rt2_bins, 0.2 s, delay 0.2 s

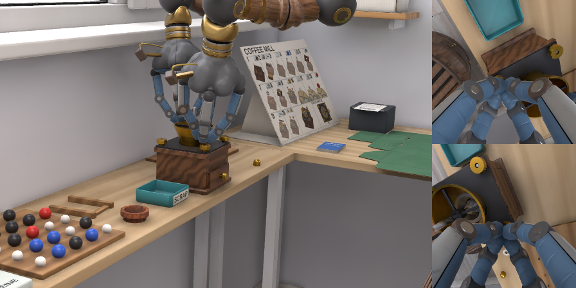R 608 16 136, -17 19 -97, 24 -94 -23, 7, tips 0 -14 179, 9 0 177, -1 13 180, -11 -1 178. L 511 131 136, 18 -21 -96, 95 28 12, 5, tips 0 13 181, 10 1 181, 3 -12 181, -5 0 178. Camera 7 1529 461, 32 -92 -23, -94 -33 4

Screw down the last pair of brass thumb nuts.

0 128 128 129 138 110 203 255 128 128 128 128 128 128 128 128 128 128 128 128 127 129 129 117 147 202 255 128 127 127 127 128 127 128 129 127 129 128 127
